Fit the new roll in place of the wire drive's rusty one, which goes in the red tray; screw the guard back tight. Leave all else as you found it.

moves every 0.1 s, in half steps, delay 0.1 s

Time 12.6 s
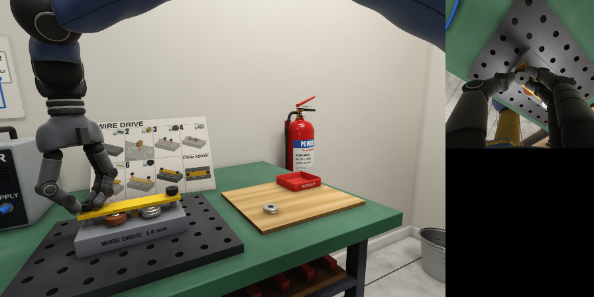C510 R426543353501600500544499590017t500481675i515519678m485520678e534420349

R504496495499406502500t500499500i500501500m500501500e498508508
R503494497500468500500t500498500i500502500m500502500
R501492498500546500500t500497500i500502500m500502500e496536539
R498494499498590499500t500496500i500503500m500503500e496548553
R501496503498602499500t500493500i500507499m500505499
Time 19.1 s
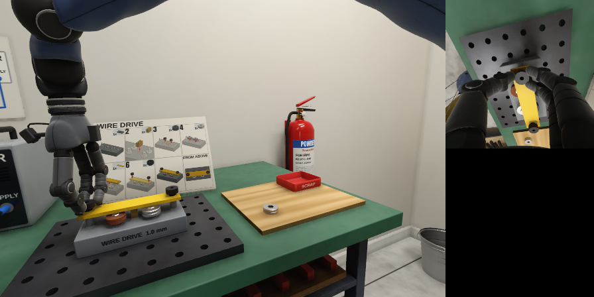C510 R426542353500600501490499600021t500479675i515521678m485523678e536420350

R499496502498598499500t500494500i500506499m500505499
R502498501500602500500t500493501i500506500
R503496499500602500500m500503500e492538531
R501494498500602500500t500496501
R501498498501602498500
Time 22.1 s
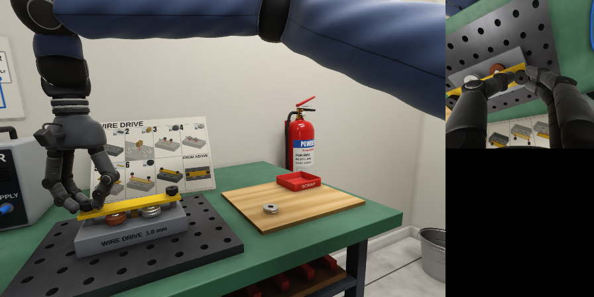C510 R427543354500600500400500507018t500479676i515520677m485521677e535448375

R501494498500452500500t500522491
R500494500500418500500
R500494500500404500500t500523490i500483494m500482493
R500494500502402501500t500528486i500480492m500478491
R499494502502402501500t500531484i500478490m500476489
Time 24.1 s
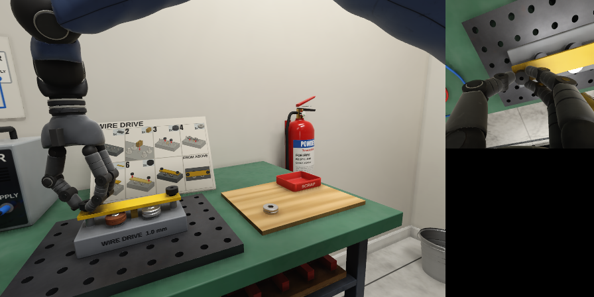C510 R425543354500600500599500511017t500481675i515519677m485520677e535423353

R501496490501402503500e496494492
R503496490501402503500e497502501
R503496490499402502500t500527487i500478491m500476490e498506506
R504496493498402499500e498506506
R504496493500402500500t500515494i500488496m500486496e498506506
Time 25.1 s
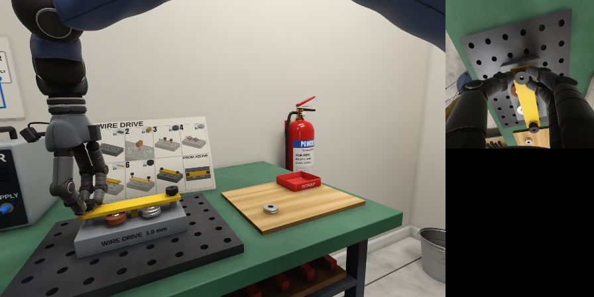C510 R426542353500600501497499600022t500479676i515522678m485524679e536421352

R502496501500604500500t500493500i500506500m500505499
R503496499500602500500t500494501m500504500e493536534
R501496498500602500500
R500498500500602500500
R501498498500602500500e490534526
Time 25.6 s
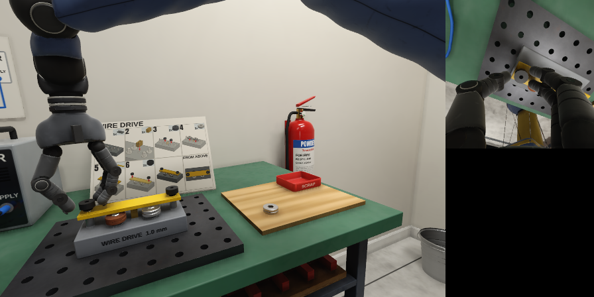C510 R426542354500600500579500562036t500471676i515528677m485529678e536430361

R503498499500602500500t500499500
R503496499500602500500
R503496499501600498500e489530520
R501496496499598497500
R503498499498596499500
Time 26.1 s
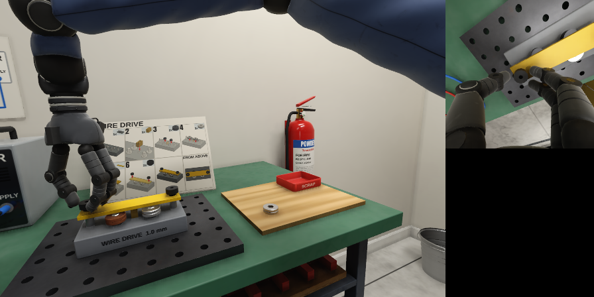C510 R426542354500600500596500471037t500470676i515528678m485529678e535437367

R503498499500596500500
R503496499500596500500
R503496497500596500500e491526516
R503496497500596500500
R503498499500598500500
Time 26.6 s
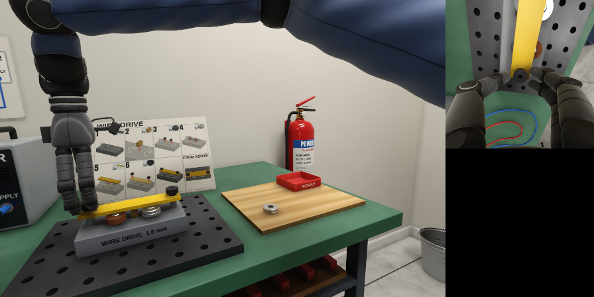C510 R426542354500600500536500407037t500470676i515528678m485529678e535442371

R503496499500598500500e490524512
R503496497500598500500
R503498497498594499500
R503500497498590499500
R503500497501590498500
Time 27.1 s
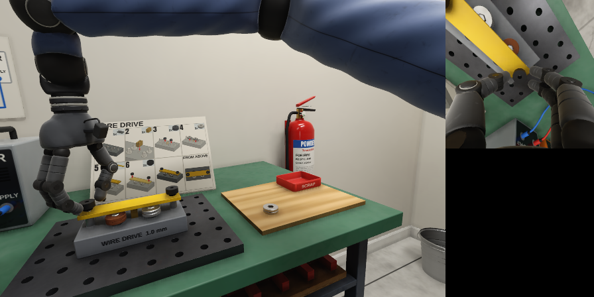C510 R426542354500600500449500414037t500470676i515528678m485529678e534447374

R503498497501588498500e496490492
R503498497500588500500t500504500i500496500m500496500
R506496496500592500500t500511500i500489500m500489500
R506498496500590500500t500511500m500489500
R503498497500556500500t500503500i500499500m500498500
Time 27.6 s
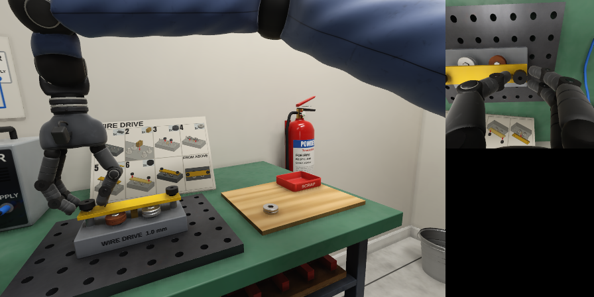C510 R427542354500600500402500481030t500473676i515525678m485526678e534447374

R503496497500520500500t500512495i500492497m500491497
Rt500524488i500483492m500481492
Rt500530484i500476490m500475489
R501496498499492502500t500527486i500479491m500477490e499496497
R501494498499460502500t500524489i500481493m500479492e502482488
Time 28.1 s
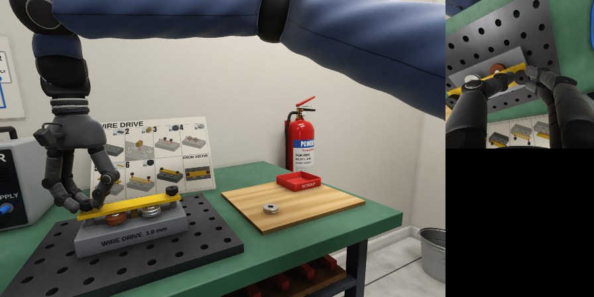C510 R427543354500600500400500506018t500480675i515519677m485521677e534448375

R500494500502424501500t500521491i500484494m500482493
R500494500502406501500t500519492i500485495m500483494
R500494500500402500500t500518493i500486496m500485495
R499494502500402500500i500487496e495488490
R497496501500402500500t500517493
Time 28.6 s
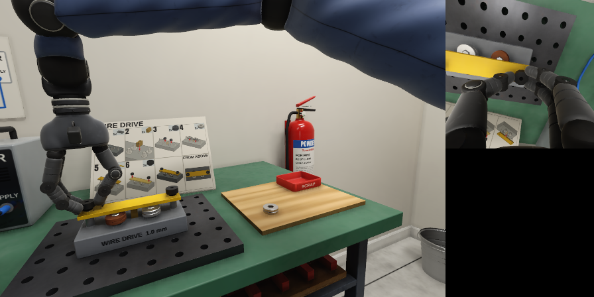C510 R427543354500600500417500444018t500480675i515519677m485521677e535442371

R498496499500402500500m500486495
R496496499501402503500i500487495
R496496499501404503500t500517493
R496496499500404500500m500487495e495486484
R495496496500402500500
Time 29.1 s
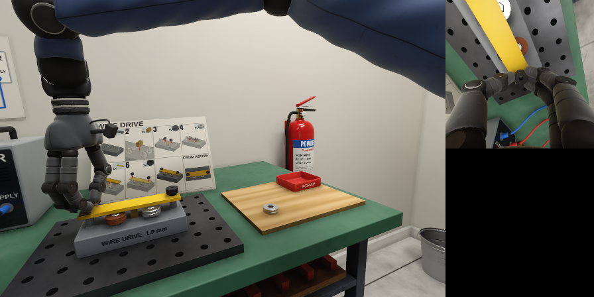C510 R426543355500600500493500400018t500479675i515519677m485520677e536436367

R495496496501400503500
R496496494501398503500
R496496494502398501500
R496496494500398500500e493480477
R498496493499398502500
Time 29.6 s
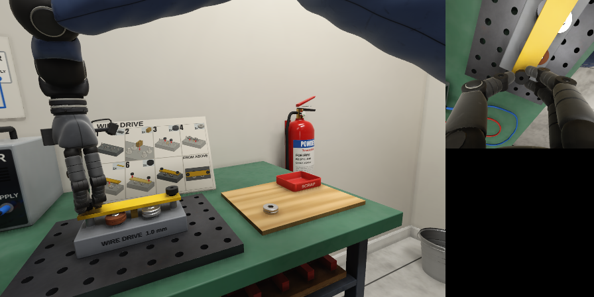C510 R426543355501600500577500436018t500480675i515520677m485521677e535429359

R498496493499396502500
R499496491499398502500
R499496491499398502500
R501496490499400502500t500515494m500485495e497484478
R503496490501402503500e498496493
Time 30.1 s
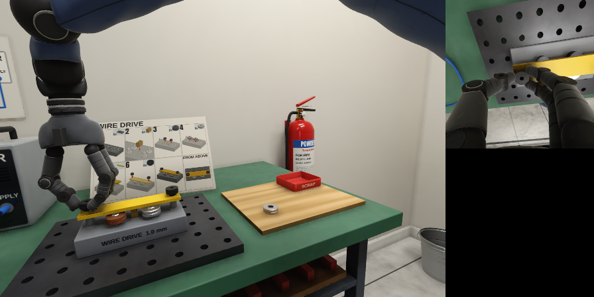C510 R425543354501600500597499526018t500481675i515520677m485522677e534421351

R502496492499402502500e499502502
R504496493499404502500e496504505
R504498493500404500500e498506506
R504498493500404500500e496506505
R504496495500402500500e497506503
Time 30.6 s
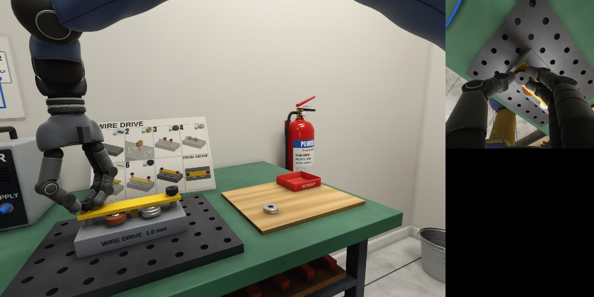C510 R426542353500600500538500592018t500480675i515520677m485522678e535419349

R504496495499410502500e498506506
R504494495500446500500e498510512
R503490497
R501488496e496516518
R501488496e498518520
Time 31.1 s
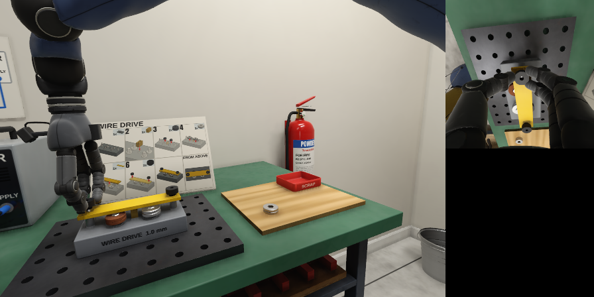C510 R426542353500600501479499598018t500480675i515520677m485521678e536420350

R503492497
hold
hold
hold
hold
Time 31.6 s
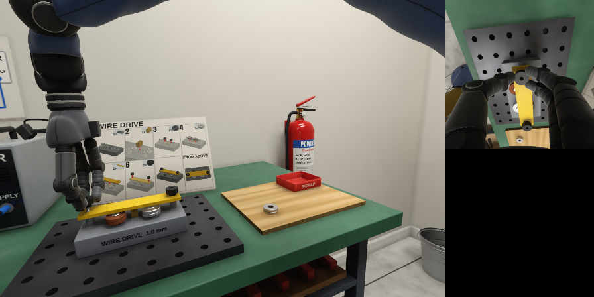C510 R426541353500600500479500598018t500480675i515520677m485521678e536421352

hold
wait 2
R500486500500518500500e498520518
R499476502500540500500
R496478511500568500500
R492484518500588500500
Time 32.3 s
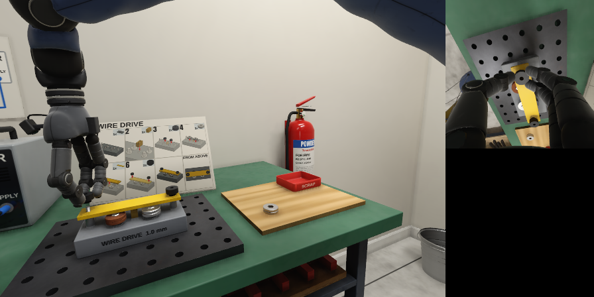C510 R426538354500600500500500600018t500480675i515520677m485521678e537423354

R491492522500598500500e484536531
R490496526500600500500e482538530
R488496525500600500500e481536526
R488496524500598500500e481534521
R488496524500600500500e481534519
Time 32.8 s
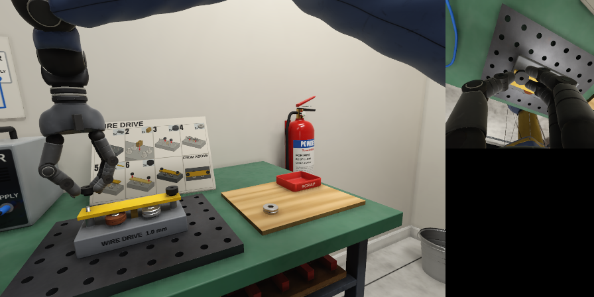C510 R422537361500600500580500561018t500480675i515520677m485521678e534430361

R490498524500600500500e479534519
R490496526503600499500e478532516
R490496526503600499500
R488498524500600500500
R490500524500600500500
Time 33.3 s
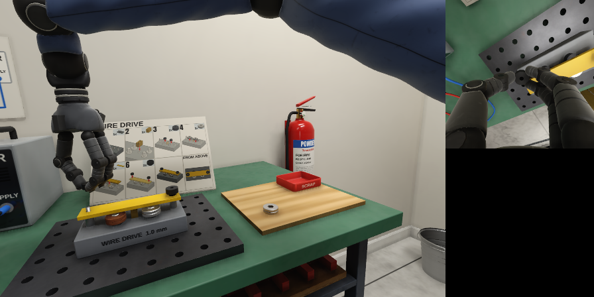C510 R419537368500600500596500471018t500480675i515520677m485521678e530438365

R490502524500600500500e479536514
R491508522500598500500e478538516
R491514520500598500500e481536515
R493516517500600500500e481534515
R496518511502598501500e482536517
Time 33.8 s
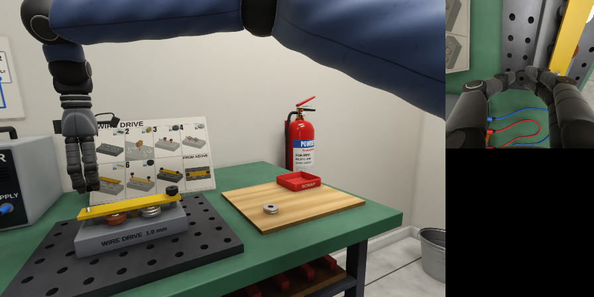C510 R416540375500600499534499406018t500480675i515520677m485521678e527446369

R498522508502596501500e484534516
R499524504500596500500t500514495m500484494e486536517
R499524502500594500500
R500524500500590500500
R503526499500584500500
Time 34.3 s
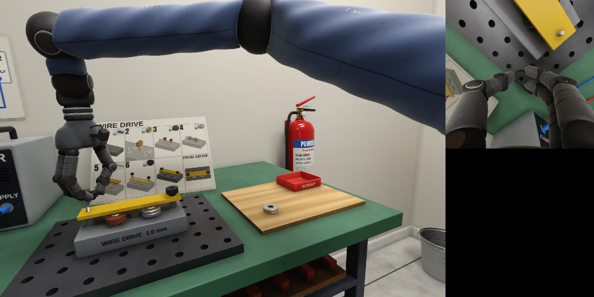C510 R415547377500600500447500415018t500479676i515519677m485521677e525453373

R503534497499564502500e494512504
R501550496499530502500e496496494
R501550496e493490489
R503540499500500500500e491490489
R503522497t500508497i500493498m500493498e492492491
